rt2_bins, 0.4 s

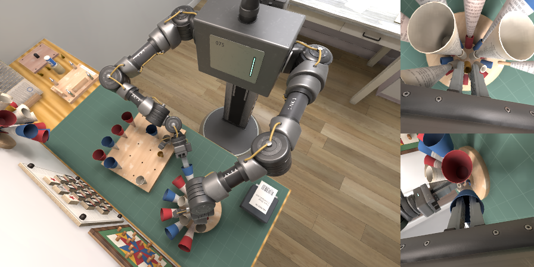R 561 4 115, 60 62 -50, -38 -33 -86, 10. L 674 124 83, 5 -9 -99, -86 -51 0, 14. Base. Camera 665 190 925, -32 -25 -91, -49 87 -7

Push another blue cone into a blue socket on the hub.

0 127 130 128 128 128 126 230 128 128 128 128 128 128 234 128 128 128
